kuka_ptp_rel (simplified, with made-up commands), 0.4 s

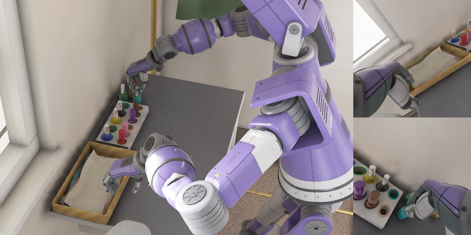R joints 77 54 -82 80 50 -40 42, 576 -319 69, 0 0 -100, 100 0 0, 7, tips 15 34 124, 24 56 126, 6 56 125, -10 40 60. L joints 75 64 -84 123 29 -63 74, 441 215 118, 1 0 -100, -100 0 -1, 42, tips 15 -18 124, 21 -75 125, 4 -75 125, -12 -76 122. Torso joints 495. Base. Camera 66 1254 1281, 17 -76 -63, -97 -25 4

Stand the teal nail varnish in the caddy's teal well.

R: PTP_REL {A1 0.86, A2 0.87, A3 0.43, A4 1.57, A5 0.64, A6 -1.45, A7 -0.27}
R: GRIP(0.0)
R: SET_ring({ring_x 0.0, ring_y 1.0, ring_z -1.5})
L: GRIP(42.0)
